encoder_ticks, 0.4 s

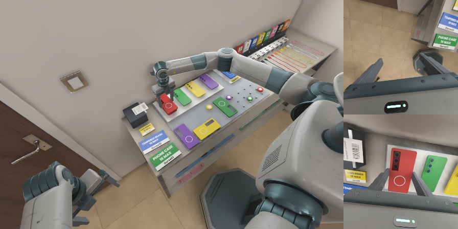R joints 82 19 -84 71 -98 91 -109, 721 -104 67, -1 0 -100, -33 -94 0, 77. L joints -29 126 22 101 119 -74 23, 542 482 252, 0 0 -100, 0 -100 0, 128. Torso joints 722. Base. Camera 270 375 866, 38 -43 -82, -81 -59 -6
2986,2266,1097,2856,933,3088,806,77,1720,3477,2302,3196,3402,1204,2306,128,722,0,0,2048

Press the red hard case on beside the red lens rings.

2981,2264,1094,2854,927,3081,809,67,1719,3477,2302,3196,3402,1204,2306,128,722,0,0,2048
